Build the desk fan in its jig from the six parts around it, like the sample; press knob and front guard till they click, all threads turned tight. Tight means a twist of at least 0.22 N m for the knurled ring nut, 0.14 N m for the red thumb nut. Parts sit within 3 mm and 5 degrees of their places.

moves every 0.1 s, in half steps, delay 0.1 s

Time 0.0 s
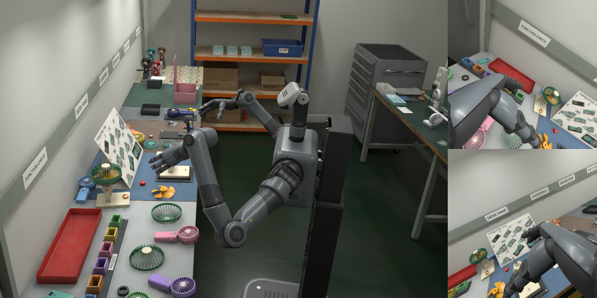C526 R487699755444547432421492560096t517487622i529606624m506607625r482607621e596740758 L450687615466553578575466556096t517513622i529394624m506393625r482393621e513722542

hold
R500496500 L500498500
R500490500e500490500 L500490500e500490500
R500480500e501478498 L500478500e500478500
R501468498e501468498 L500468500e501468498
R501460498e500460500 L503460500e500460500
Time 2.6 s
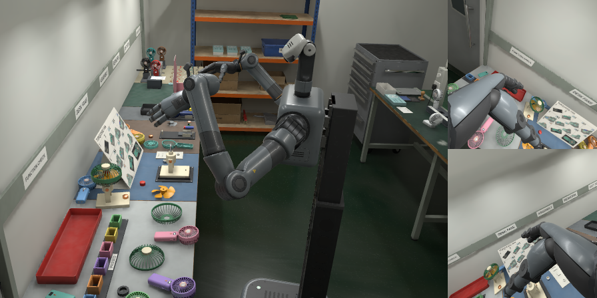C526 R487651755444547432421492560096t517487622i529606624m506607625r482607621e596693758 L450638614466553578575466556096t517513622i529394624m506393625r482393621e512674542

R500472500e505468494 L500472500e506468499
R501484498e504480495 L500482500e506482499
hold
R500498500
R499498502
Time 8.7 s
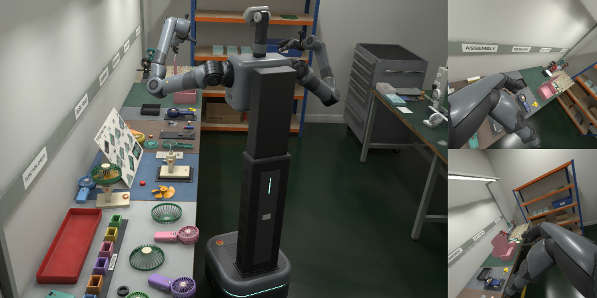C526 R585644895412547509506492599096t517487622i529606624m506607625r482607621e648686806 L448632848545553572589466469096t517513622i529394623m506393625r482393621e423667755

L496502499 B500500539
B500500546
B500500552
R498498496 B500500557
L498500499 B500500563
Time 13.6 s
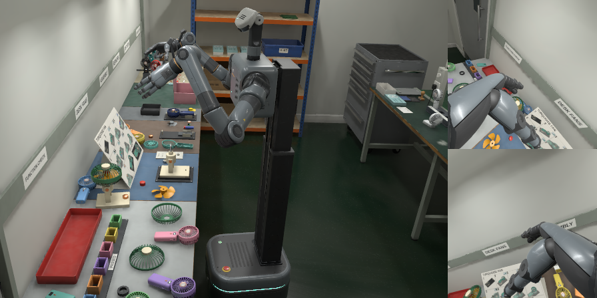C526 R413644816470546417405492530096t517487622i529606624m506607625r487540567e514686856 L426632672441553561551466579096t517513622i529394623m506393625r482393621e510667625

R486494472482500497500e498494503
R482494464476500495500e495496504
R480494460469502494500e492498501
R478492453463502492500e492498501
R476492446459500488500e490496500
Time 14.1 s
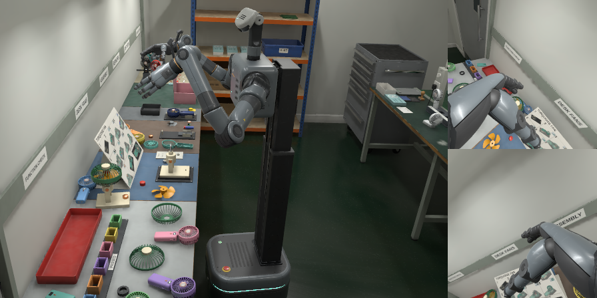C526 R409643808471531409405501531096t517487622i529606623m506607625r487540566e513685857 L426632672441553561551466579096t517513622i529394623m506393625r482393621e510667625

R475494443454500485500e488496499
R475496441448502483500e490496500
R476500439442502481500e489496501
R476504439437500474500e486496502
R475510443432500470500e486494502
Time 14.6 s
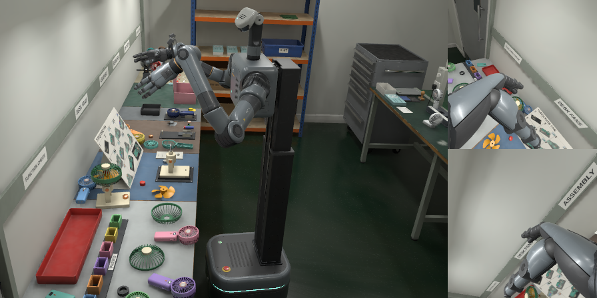C526 R402640792472492404407528525096t517487622i529606623m506607625r487540566e510684857 L426632672441553561551466579096t517513622i529394623m506393625r482393621e510667625

R476518449428502465500e487492500
R478530453425502460500e487494500
R480542460420504456500e486492502
R482558468417506451500
R484572478416508448500
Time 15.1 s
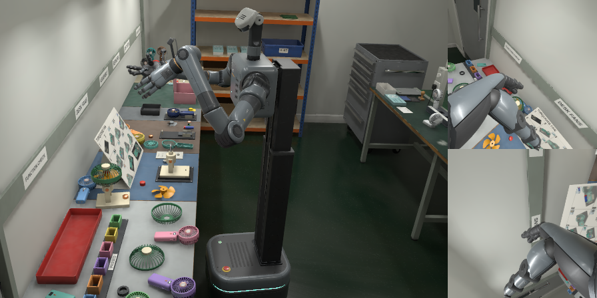C526 R396643780462447424421561497096t517487622i529606623m506607625r487540566e506682857 L426632672441553561551466579096t517513622i529394623m506393625r482393621e510667625

R489590489415510447500e489488504
R496604499413516446500e492494501
R507620508413520446500e490490503
R518628516416522445500e487480507
R525630519417522447500e484478508
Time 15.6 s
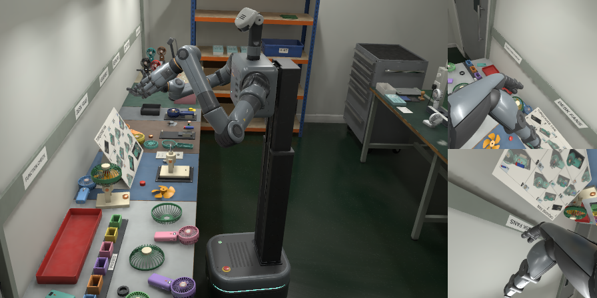C526 R392670779423437489453568443096t517487622i529606623m506607625r487540566e503680857 L426632672441553561551466579096t517513622i529394623m506393625r482393621e510667625

R531624519419522448500e480476507
R533614516421522449500e474472505
R531604512423522449500e468464506
R529592512427522451500e464456505
R526582515429526451500e462448506
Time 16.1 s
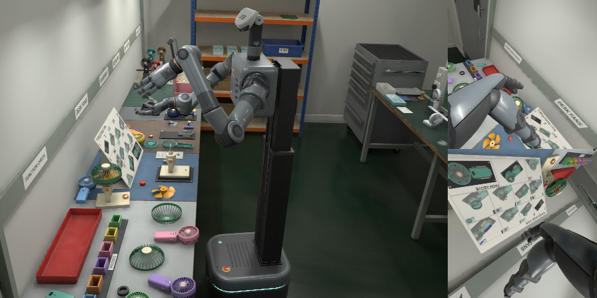C526 R400704785407491536463531413096t517487622i529606623m506607625r487540566e497673859 L426632672441553561551466579096t517513622i529394623m506393625r482393621e510667625

R524572521434530452500e465444506
R525564529434534454500e471440505
R524556538437540457500e475436506
R525548547442546461500e482438507
R527538554446552466500e491444505
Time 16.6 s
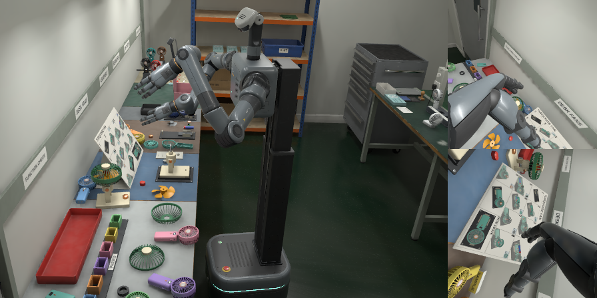C526 R407725792430554547442496419096t517487622i529606623m506607625r487540566e488657861 L426632672441553561551466579096t517513622i529394623m506393625r482393621e510667625

R528532559448558470500e496446505
R527526564451562475500e499448504
R527522566457564480500e499450504
R527516566459564484500e508452503
R527510566464566488500e510458503
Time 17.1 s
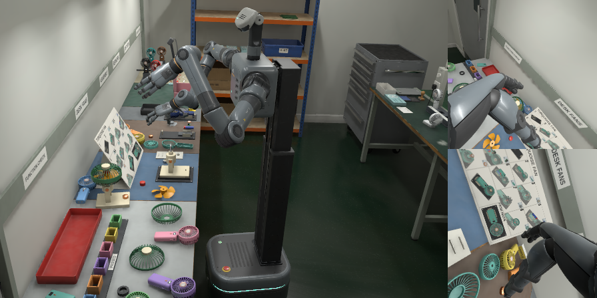C526 R416735808473588539407486466096t517487622i529606623m506607625r487540566e487643862 L426632672441553561551466579096t517513622i529394623m506393625r482393621e510667625

R530508563467564490500e513464503
R528506559471562495500e513470503
R527502554474560498500e513470503
R528502549477556497500e513472503
R526502545480550500500e516480502
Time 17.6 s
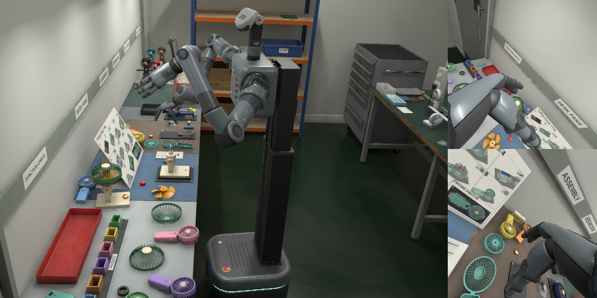C526 R424737823495598521403491522096t517487622i529606623m506607625r487540566e491633864 L426632672441553561551466579096t517513622i529394623m506393625r482393621e510667625

R524502538484546501500e515484504
R521500531487540500500e512488501
R518500526489534501500e509486502
R516500522492528501500
R512500517494520501500
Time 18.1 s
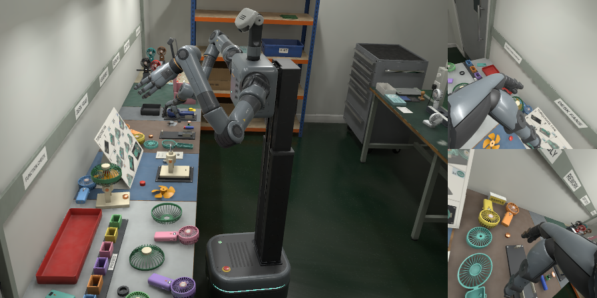C526 R430738833501600505421498562096t517487622i529606623m506607625r487540566e495628864 L426632672441553561551466579096t517513622i529394623m506393625r482393621e510667625

R509500512496514502500
R504500505497508500500
R502500501
hold
hold
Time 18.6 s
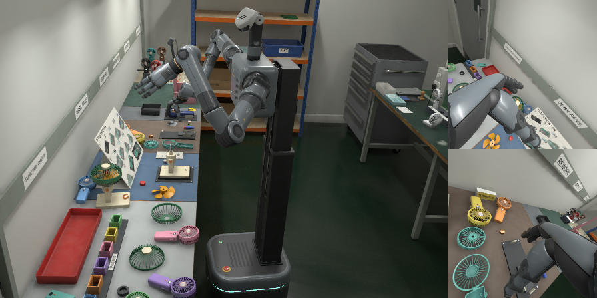C526 R433738836500600500432500573096t517487622i529606623m506607625r487540566e496627865 L426632672441553561551466579096t517513622i529394623m506393625r482393621e510667625

R484508508t500504501i500497501m500496500
R465520516t500509502i499491501m500491500
R446532524t500511501i499489501m500488500
R432540529t500512501i499488500m500488500e452522483
R426544531t500512500i499489500m500488500e446524479
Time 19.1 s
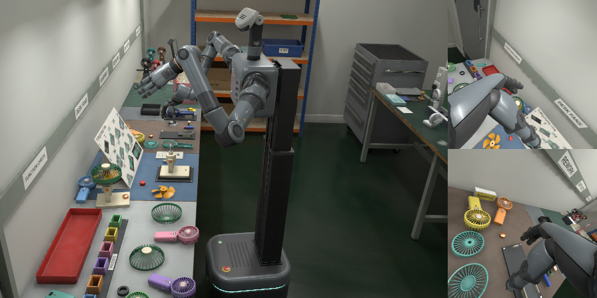C526 R424743840500600500432500573083t517497624i528596625m506597625r487540566e492630863 L426632672441553561551466579096t517513622i529394623m506393625r482393621e510667625

R423542532t500512500i499488500m500488500e445528476
R427542532t500512500i499488500m500488500
R427544532t500512500i499489500m500488500
R435540528t499500500i500500499m500499500
R446534524t500513498i500494499m500494498r500500499
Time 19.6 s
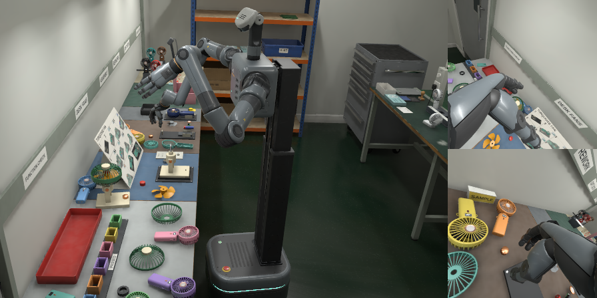C526 R406754848501600500432501573051t517513624i527580625m506581625r487540566e478638857 L426632672441553561551466579096t517513622i529394623m506393625r482393621e510667625

R460526520t500499500i500497500m500498500r500500501
R471518511t500503500m500495500r500500501
R486510505t501510499i500495500m500495500r500501500
R498502503t502530492i499487497m500487496r500500497
Rt500502500i500498500m500499500r500500499
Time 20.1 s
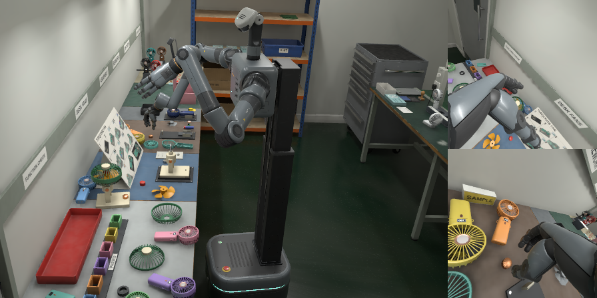C526 R396760852501600500431501573040t517518623i526575625m506575624r487540567e472645852 L426632672441553561551466579096t517513622i529394623m506393625r482393621e510667625

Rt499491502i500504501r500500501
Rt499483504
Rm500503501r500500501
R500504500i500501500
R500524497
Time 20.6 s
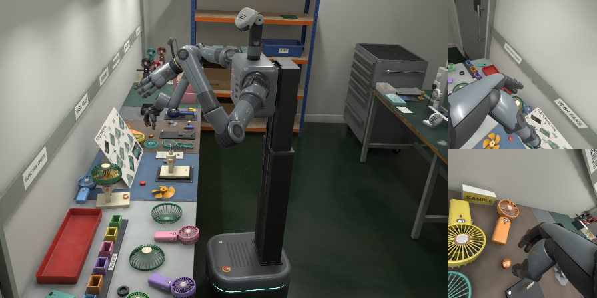C526 R396760852500600500432500573038t517520624i526574625m506574624r487540567e472645852 L426632672441553561551466579096t517513622i529394623m506393625r482393621e510667625

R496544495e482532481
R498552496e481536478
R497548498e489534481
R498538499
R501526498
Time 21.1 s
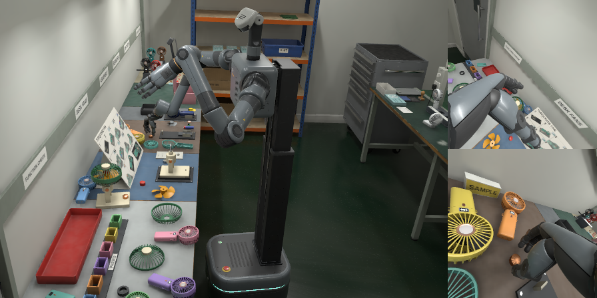C526 R396772851501600500431501573039t517519624i526575625m506574625r487540567e468653848 L425632672441553561551466579096t517513622i529394623m506393625r482393621e510667625

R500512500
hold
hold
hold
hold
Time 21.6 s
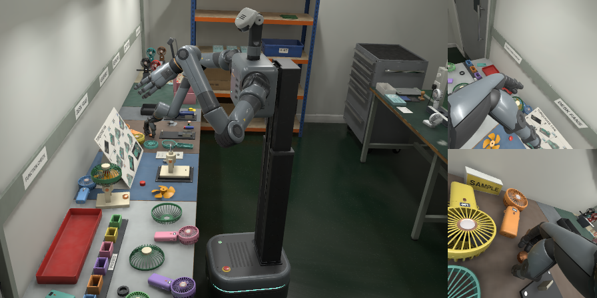C526 R396774851500600500431500573039t517519624i526575625m506575625r487540567e468656847 L426632672441553561551466579096t517513622i529394623m506393625r482393621e510667625

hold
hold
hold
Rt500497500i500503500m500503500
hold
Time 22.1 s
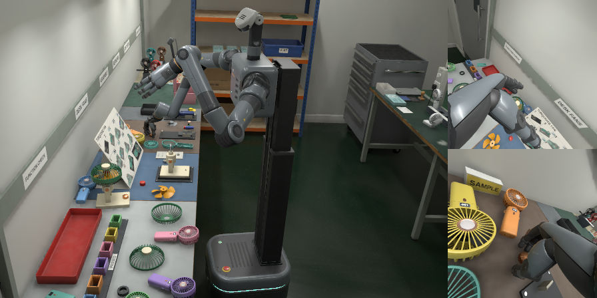C526 R396774851500600500431500573039t517519624i526575625m506575625r487540567e468656847 L426632672441553561551466579096t517513622i529394623m506393625r482393621e510667625

hold
hold
R502496501
R502480501
R502460501
R503444502
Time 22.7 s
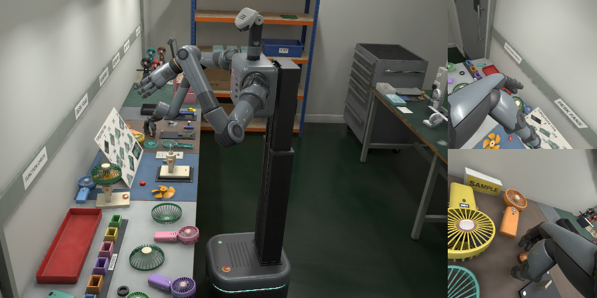C526 R396773851500600500431500573045t517516624i526577625m506577625r487540567e468654847 L426632672441553561551466579096t517513622i529394623m506393625r482393621e510667625

R508440503
R510452507e512460517
R510468507500502500500
hold
R502496501
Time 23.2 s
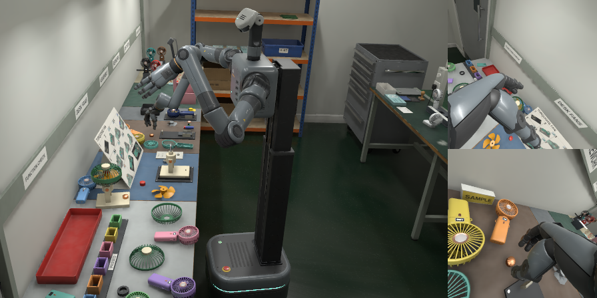C526 R397760853500600500432500573045t517516624i526577625m506577625r487540567e472644853 L426632672441553561551466579096t517513622i529394623m506393625r482393621e510667625

hold
hold
R495524506t500503500i500497500m500497500
R493546512t500507499
R496558512t500502500i500498500m500498500
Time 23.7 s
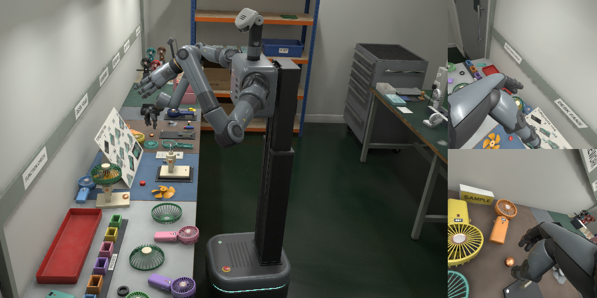C526 R397760853500600500432500574045t517516624i526577625m506577625r487540567e472645852 L426632672441553561551466579096t517513622i529394623m506393625r482393621e510667625

R495554509i500499500m500499500
R499542504
R499528502
R500514500
hold
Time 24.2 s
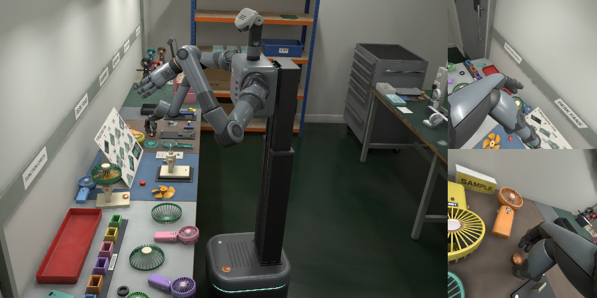C526 R396774856500600500432500574039t517519624i526575625m506575625r487540567e469655848 L426632672441553561551466579096t517513622i529394623m506393625r482393621e510667625

hold
R502502501
hold
R500504500
R500504500
R500506500
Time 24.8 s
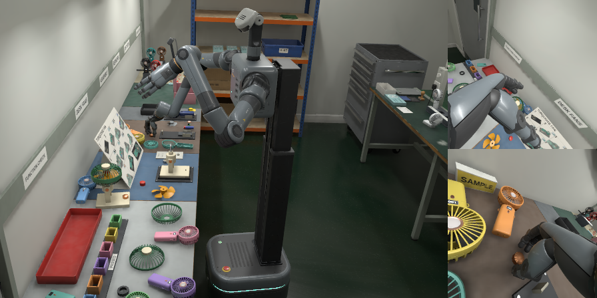C526 R396775855500600500432500574039t517519624i526575625m506575625r487540567e469656848 L426632672441553561551466579096t517513622i529394623m506393625r482393621e510667625

R500506500
R500500500
hold
hold
hold
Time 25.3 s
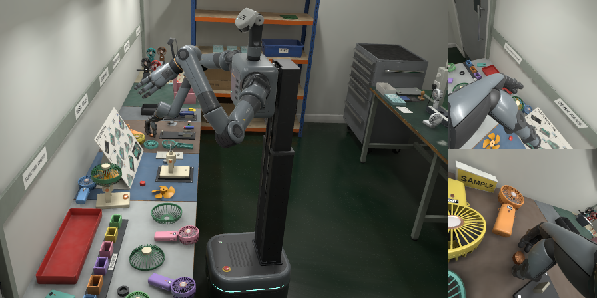C526 R396775855500600500432500574040t517518624i526574625m506575625r487540567e469657848 L426632672441553561551466579096t517513622i529394623m506393625r482393621e510667625

Rt500501500
hold
Rt500502500i500499500m500499500
Rt500506500i500495500m500495500
R500502500
Rt500506500i500495500m500495500
Rt500506500i500495500m500495500
Rt500506500i500495500m500495500
Rt501506499i500495500m500495500
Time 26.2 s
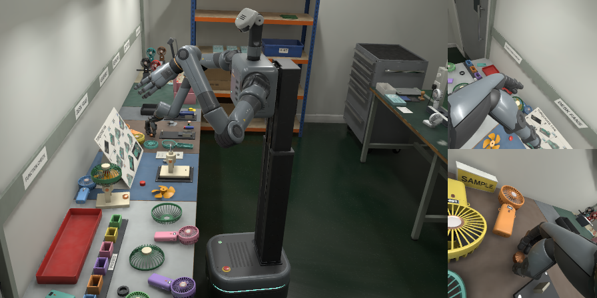C526 R396775855500600500432500573030t516523624i526569625m506569625r487540567e469657848 L426632672441553561551466579096t517513622i529394623m506393625r482393621e510667625

Rt501507499i499495500m500495500
Rt501507499i499495500m500495500
Rt500501500i500499500m500495500
Rt500503499i500497499m500499499
Rt501508498i500495498m500498498r500500499
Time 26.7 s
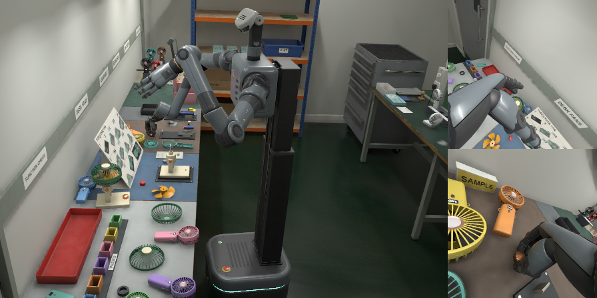C526 R396775855500600500432500574020t516527624i525564625m506562625r487540567e469657848 L426632672441553561551466579096t517513622i529394623m506393625r482393621e510667625

Rt501513497i499493498m500497498r500500497
Rt502514496m500495498
Rr500500497
Rr500500497
R500486500r500500497
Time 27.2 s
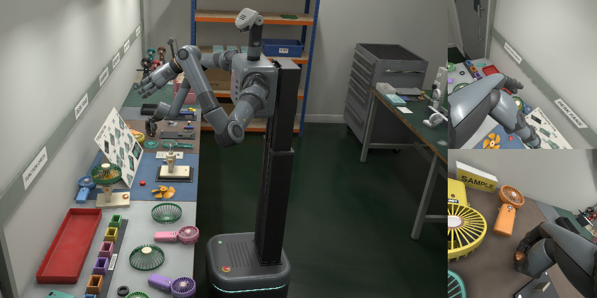C526 R396775855500600500432500573018t517528623i525563625m506562624r487540564e469657848 L426632672441553561551466579096t517513622i529394623m506393625r482393621e510667625

R500464500r500500497
R495434496500496500500
R496412489500492500500t501512497i499492497r500501497
R510412467500490500500e525430527
R530428438500488500500e525440524
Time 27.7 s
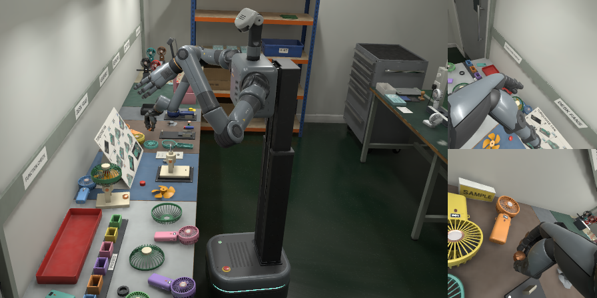C526 R396763855500600500430500572018t517528623i525564625m506562624r487541560e472647852 L425632672441553561551466579096t517513622i529394623m506393625r482393621e510667625

R545450419500488500500i499493498r500501498e524458518
R554468410498490499500e517478511
R559482407500490497500e511486509
R561490408500490497500e503494502
R561494408500492500500e495502496
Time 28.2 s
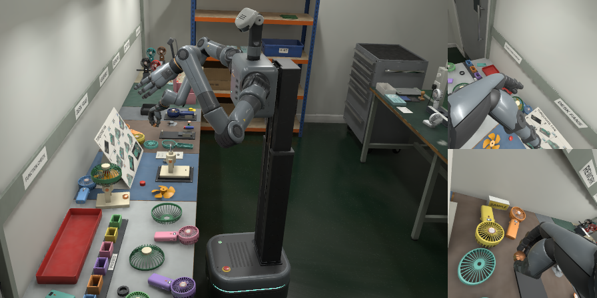C526 R407749834500600500423500564018t517528623i525564625m506562624r487542557e478638857 L426632672441553561551466579096t517513622i529394623m506393625r482393621e510667625

R562498406500492500500e489512491
R562500406498492499500e485512491
R562502406498492499500e477518485
R562506409500492500500e470526477
R561508408500492500500
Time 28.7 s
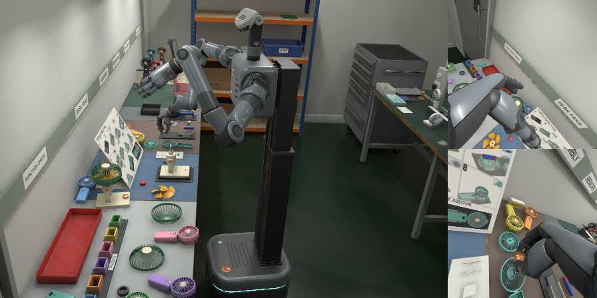C526 R424749809500600500419500558018t517528623i525564625m506562624r487542556e474640854 L426632672441553561551466579096t517513622i529394623m506393625r482393621e510667625

R561508408501492498500
R561510408501492498500e460544457
R559512407498490499500e459546448
R557512405498490499500e461550442
R555514406500490500500e463554436
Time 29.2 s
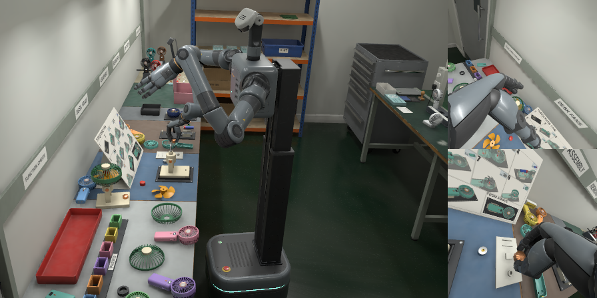C526 R440751784500600500414500551018t517528623i525564625m506562624r487542556e464651844 L426632672441553561551466579096t517513622i529394623m506393625r482393621e510667625

R553516405500490500500e466558426
R550520402500490500500e471558420
R546520401500488500500e479558416
R536522407498488499500e488552420
R529524416500490500500e494546425
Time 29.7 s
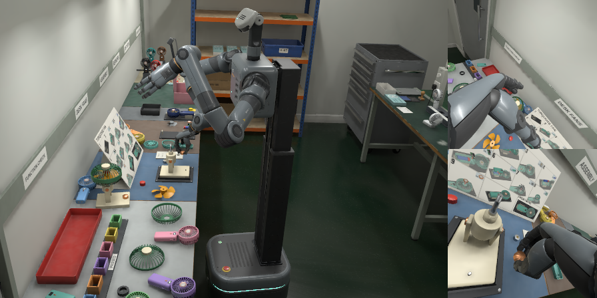C526 R454756757500600500410500543018t517528623i525564625m506562624r487542556e456666823 L426632672441553561551466579096t517513622i529394623m506393625r482393621e510667625

R521520433500492500500e498534438
R513516450500494500500e500522454
R506510472
hold
Rt500512497r500501500
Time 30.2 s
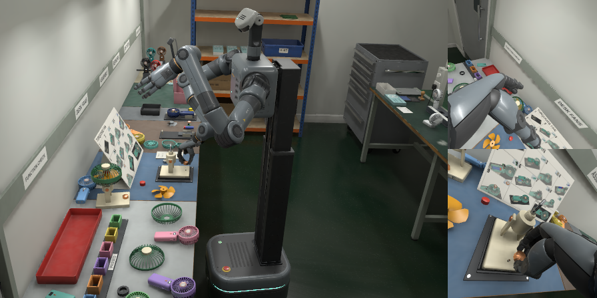C526 R459760741500600501407500537018t517528623i525564625m506562624r487542556e455675808 L426632672441553561551466579096t517513622i529394623m506393625r482393621e510667625

hold
R500500500
R499506494
R500516487
R501522488
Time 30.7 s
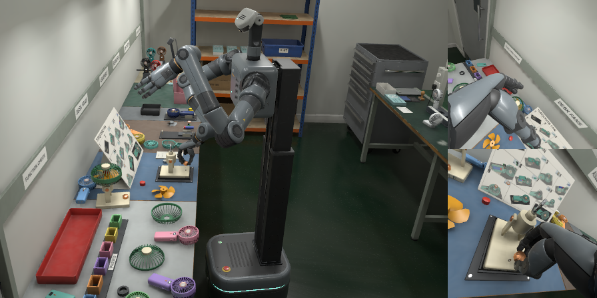C526 R459761741500600500407500537018t516528623i525563625m506562624r486543556e455675808 L426632672441553561551466579096t517513622i529394623m506393625r482393621e510667625

R500522493
R501514498
R500506500
hold
hold
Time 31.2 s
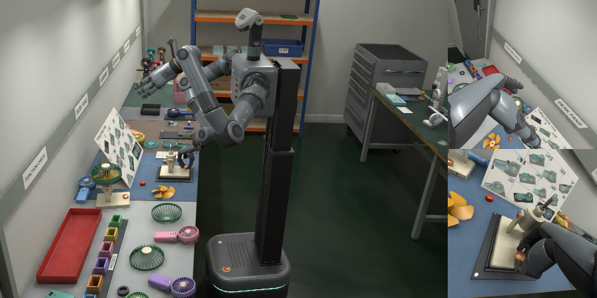C526 R459765739500600500407500537018t516528623i525563625m506562624r486543556e457678806 L426632672441553561551466579096t517513622i529394623m506393625r482393621e510667625

hold
R502502501
R502506501
R500510500
R500510500
R499510502
R500508500
